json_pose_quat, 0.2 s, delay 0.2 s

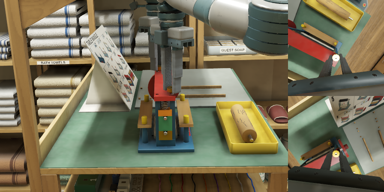R 735 -110 190, 1 0 -100, -55 -83 0, 27. L 678 137 189, 0 0 -100, -65 76 0, 28. Base. Camera 639 1187 504, 11 -95 -31, -99 -10 -4
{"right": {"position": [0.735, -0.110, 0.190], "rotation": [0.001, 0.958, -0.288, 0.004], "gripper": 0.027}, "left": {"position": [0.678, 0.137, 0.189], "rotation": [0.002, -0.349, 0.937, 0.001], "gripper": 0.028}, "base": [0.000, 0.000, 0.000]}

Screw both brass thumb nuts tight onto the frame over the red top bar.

{"right": {"rotation": [0.003, 0.708, -0.706, 0.002], "gripper": 0.000}, "left": {"position": [0.678, 0.137, 0.188], "rotation": [0.002, 0.133, 0.991, 0.000], "gripper": 0.000}}
